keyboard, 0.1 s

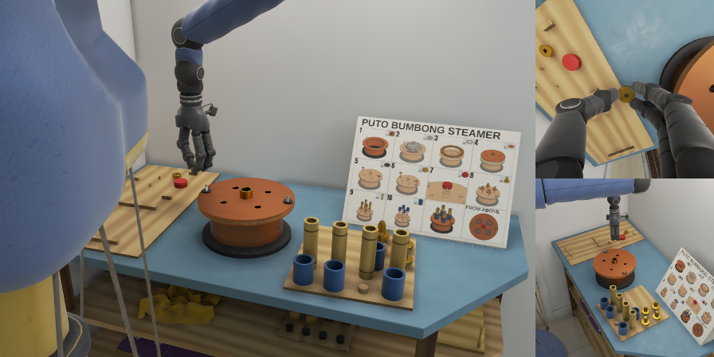R -205 562 1378, 0 100 1, 67 0 -74, 16, tips 0 -20 176, 15 19 178, -15 19 178. Base. Camera 696, 0 40 92, 100 0 0

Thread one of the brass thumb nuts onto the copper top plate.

> d22 r6 s18 q6 x15
